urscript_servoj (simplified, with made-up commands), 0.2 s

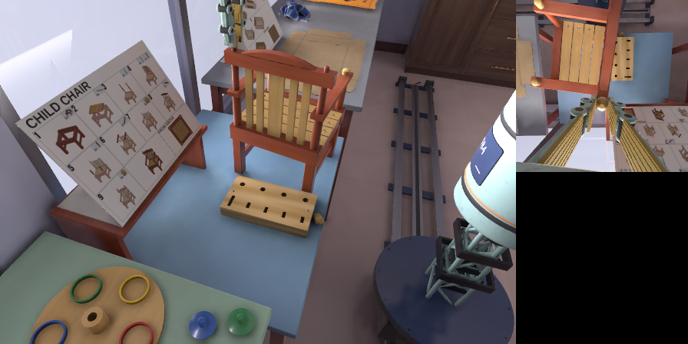R joints 0 37 98 0 46 8, 821 -3 495, 0 0 -100, 14 99 0, 25. Torso joints 226. Base. Camera 479 778 819, 24 -68 -70, -94 -33 0
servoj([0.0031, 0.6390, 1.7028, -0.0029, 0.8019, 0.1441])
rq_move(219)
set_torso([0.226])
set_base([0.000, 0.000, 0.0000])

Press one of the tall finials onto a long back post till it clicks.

servoj([0.0030, 0.6459, 1.7093, -0.0030, 0.7875, 0.1444])
rq_move(231)
